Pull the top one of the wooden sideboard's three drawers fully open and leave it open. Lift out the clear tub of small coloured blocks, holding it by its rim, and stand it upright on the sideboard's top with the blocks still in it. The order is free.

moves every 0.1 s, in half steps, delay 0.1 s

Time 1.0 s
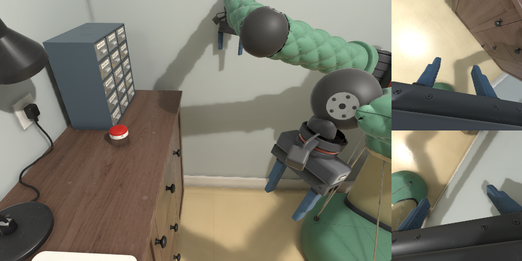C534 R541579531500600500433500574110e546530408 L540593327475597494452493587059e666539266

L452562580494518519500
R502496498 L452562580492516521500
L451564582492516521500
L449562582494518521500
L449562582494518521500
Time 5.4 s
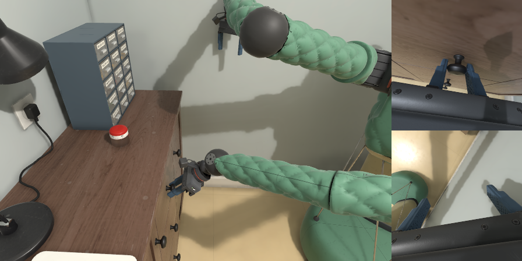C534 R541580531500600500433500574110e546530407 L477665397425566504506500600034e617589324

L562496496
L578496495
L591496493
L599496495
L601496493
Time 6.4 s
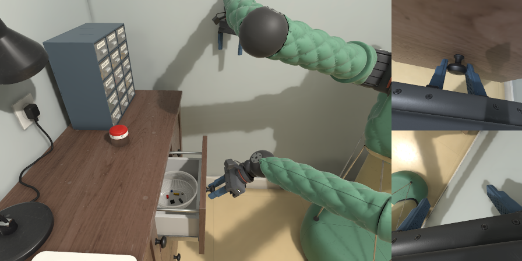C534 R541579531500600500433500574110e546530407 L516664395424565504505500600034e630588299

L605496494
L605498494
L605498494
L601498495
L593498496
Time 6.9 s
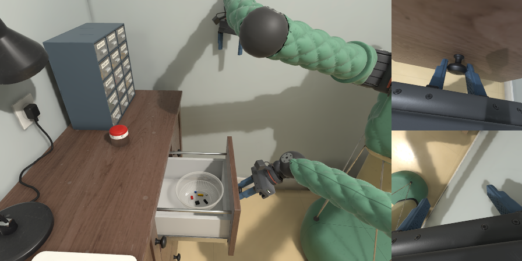C534 R541579531500600500433500574110e546530407 L539664394424565504505500600034e638590288

L582498496
L568498497
L553498498
L537498499
hold
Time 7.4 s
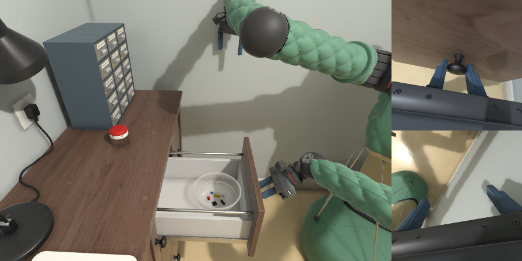C534 R541580531500600500433500574110e546530407 L554664393424565504505500600034e644592281

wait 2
L516498499
L518498500
L522498500
L502496500500500500500
hold
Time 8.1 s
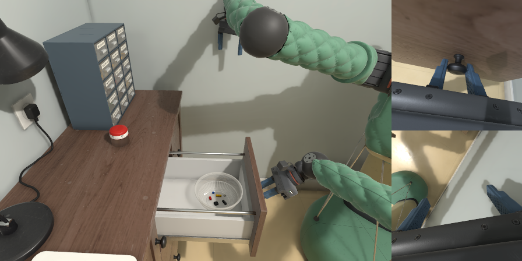C534 R541580531500600500433500574110e546530407 L555664393424565504505500600034e645592281

hold
hold
hold
hold
R503502496500500500460 L504498501500500498514
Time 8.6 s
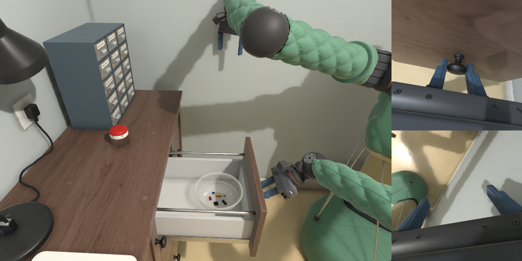C534 R541580531500600500433500574110e546530407 L555664393424565504505500600034e645592281

R500528482498496498460 L506498501
R495556464499490494460 L512494500
R491580451498486491460 L527480497
R489588443498484491474 L538462491
R488594437498484491500 L549458469
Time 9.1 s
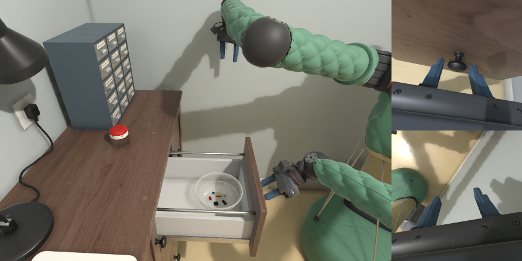C534 R539590525504600499429503570055e547536401 L557663393425566504505500600048e645591280

R487590432498484491500 L551466445
R485586428496484489500 L542484421
R482580423496484489500 L528498410
R478574416498484491500 L521508402
R477566410497484493500 L520508408
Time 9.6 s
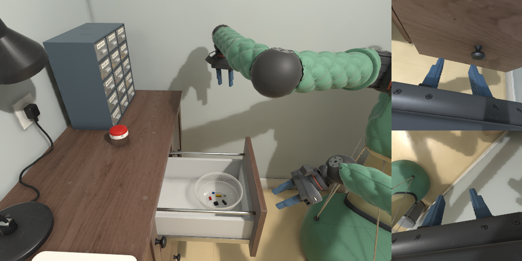C534 R535614507513599498420512559048e552550387 L567657378425566504505500600048e659585267

R476554406497488493500 L517504422
R472548401497492495500 L512502437
R469540396498494498500 L507500463
R467530396 L505500487
R466520393500498498500
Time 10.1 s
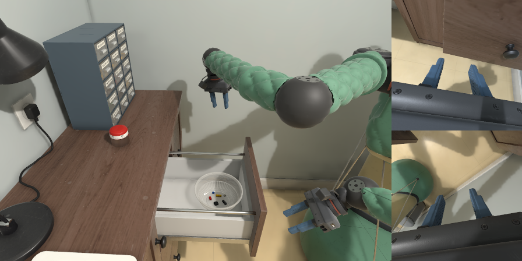C534 R528628483519598498416517551048e565560369 L571659360425566504505500600048e674583256

R466514390498498498500
R466506390498496500500
R465504387
R465502387500498500500
R466504390498498498500e552508461 L502496500
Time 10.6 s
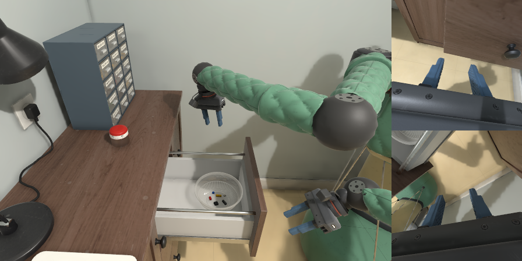C534 R519633454520598498415518549048e581563355 L571659360425566504505500600048e674583256

R465504387e547502468
R464504389498498500500
R464508389498496500500
R468516394498496498500e530496481
R473544409e513460496
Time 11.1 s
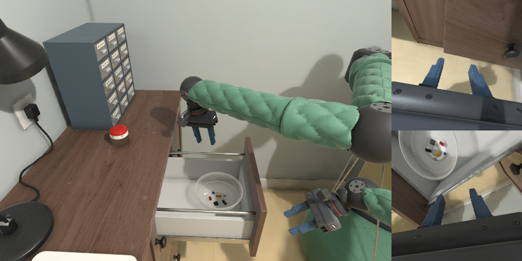C534 R510635426522598498414520547048e593564346 L571659360425566504505500600048e674583256

R477566430e499464504
R486578459e491506504
R493568482e489534502
R501544496
R502516502
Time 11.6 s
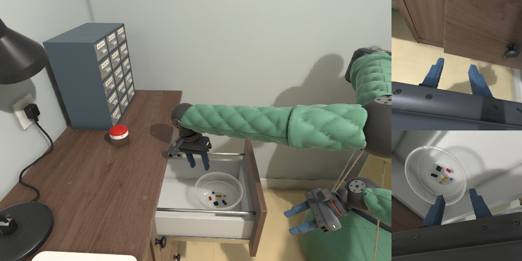C534 R505650410523597498414521546048e594560346 L571659360425566504505500600048e674583256

hold
hold
R502496500
hold
R502496500 L500498502
R502494500 L499500504
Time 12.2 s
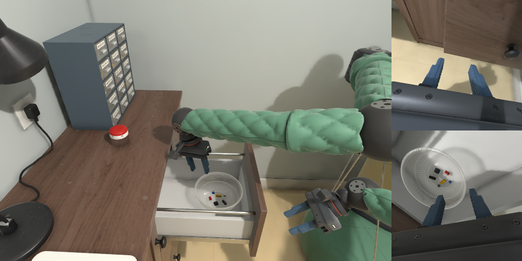C534 R505653410523597498414521546048e594562346 L571659360425566504505500600048e674583256

hold
hold
hold
R502526502500500500488
R499556504
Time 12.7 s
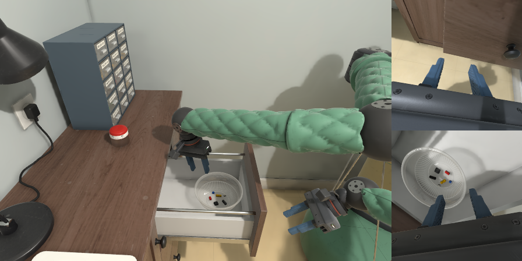C534 R505652410523597498414521546048e594562346 L570660360425566504505500600048e673583257

R499576504500498500500
R497574504e482550509
R498562502e484540507 Le498496502
R500544502
R502520502
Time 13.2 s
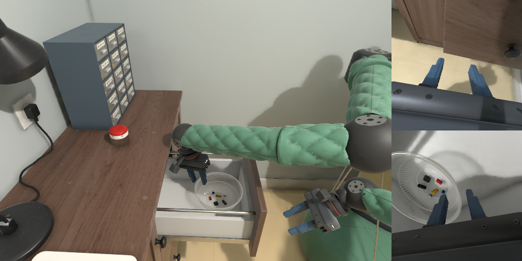C534 R504669410523597498413521545036e591571347 L570660360425566504505500600048e673583257

hold
hold
hold
hold
R502498500500500500472
hold
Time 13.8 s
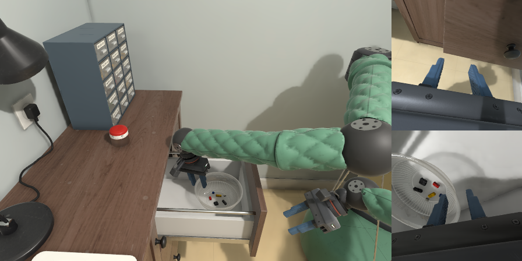C534 R504672411523597498413521545036e591573347 L570660360425566504505500600048e673582257

hold
R500496502
hold
hold
R502498500500500502497
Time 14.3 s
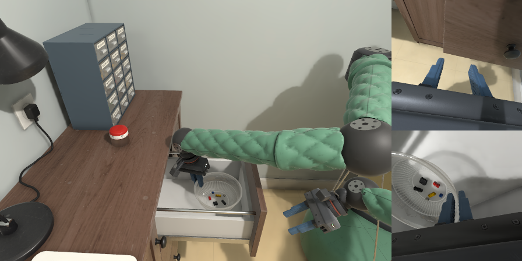C534 R504672411523597498413521545009e590573348 L570660360425566504505500600048e673582257

hold
hold
hold
R500470500
R500438500502500500500
R498412500e507462497
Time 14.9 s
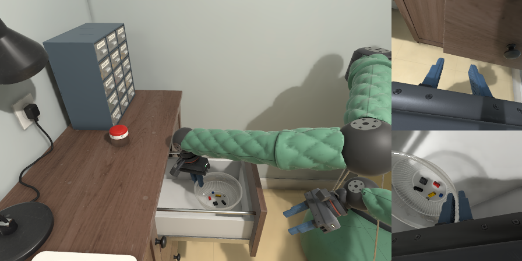C534 R504671411523597498413521545009e591572347 L570660360425566504505500600048e673582257

R498408502e504456501 L502496500
R496410501500502500500
R498432502
R498458500
hold
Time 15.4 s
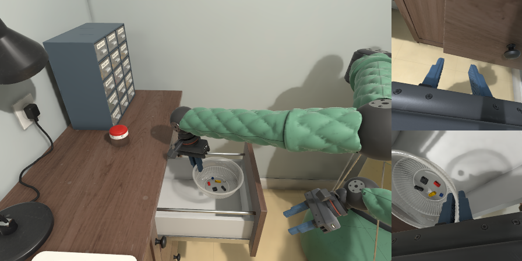C534 R503650411522597498414520546009e593561347 L570659360425566504505500600048e673582257

hold
hold
R503468505500506500500
R506436509500514500500
R510406512500518502500e503454505
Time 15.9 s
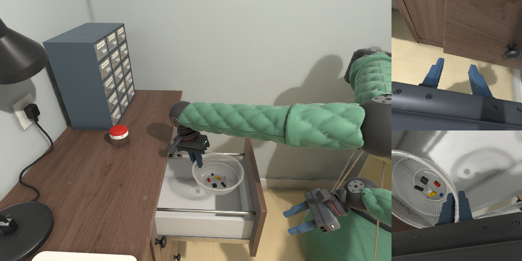C534 R503645411522597498415520548009e594559347 L570660360425566504505500600048e673582257

R512390512500522500500
R504382511500526500500
R495386507500528500500
R474396499500530500500e484460519
R457412492498532498500e473466525
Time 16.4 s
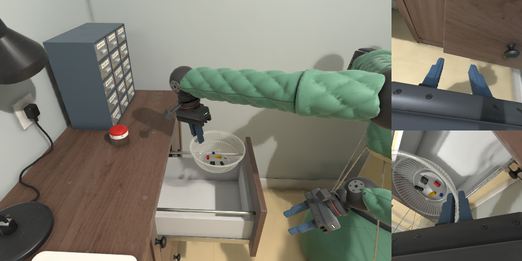C534 R503618413521598493427520566009e596546348 L570660360425566504505500600048e673582257

R445440487498534498500e464482528
R436462483500538500500e458496528
R421480475500540500500
R407490466500540502500
R398498460500540502500
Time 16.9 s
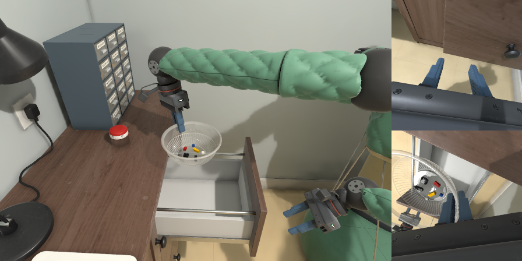C534 R486607408518597487452521585009e588539354 L570660360425566504505500600048e673582257

R397500455500540502500e435526542
R397500455498540500500e434522548
R397500452498540502500e433524550
R416502459498538502500e447526541
R439506466500534502500e462526529
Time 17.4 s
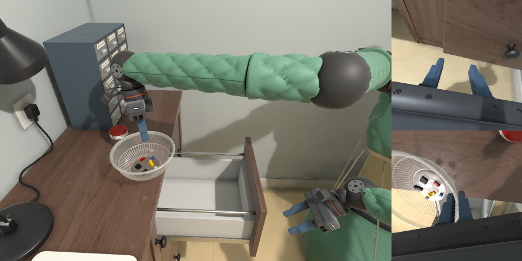C534 R460608397513597481485520597009e573543365 L570660360425566504505500600048e673582257

R456520475500520502500
R463534481
R476540489
R489530494
R500514500
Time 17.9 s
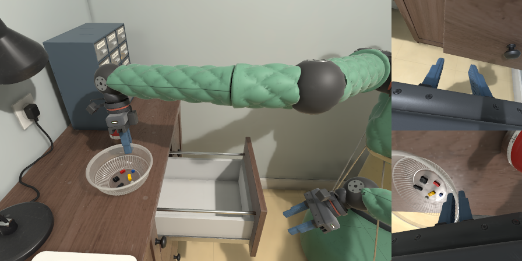C534 R450615392511597480496520598009e566549370 L570660360425566504505500600048e673582257

hold
hold
hold
R504498501502500500536
hold
hold
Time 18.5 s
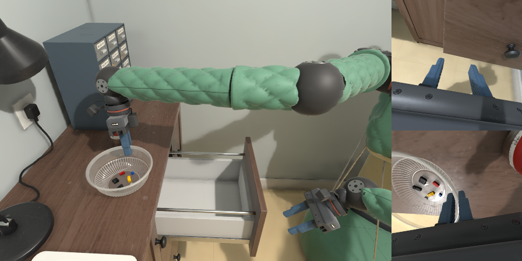C534 R449616392510597479496521598009e566550370 L570660360425566504505500600048e673582257

hold
R502496500500500500500
hold
R504490501
R501466506
R500438512e488480518
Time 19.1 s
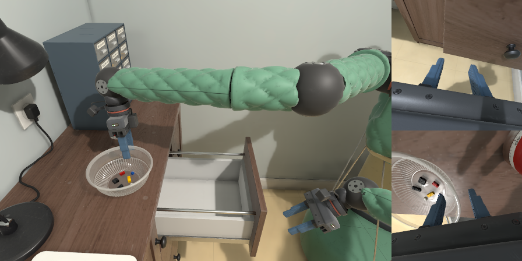C534 R449616392510597480497521598045e566550370 L570660360425566504505500600048e673582257

R505416517e492466519
R519408516
R551426510
R577448505
R586470498e554490453
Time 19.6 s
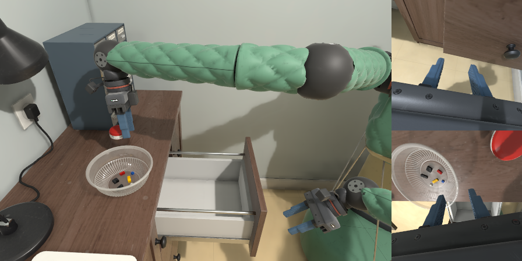C534 R453599395510597479496521598045e569540369 L570660360425566504505500600048e673582257

R576478498e546490462
R545490501
R518496501
hold
R502498500
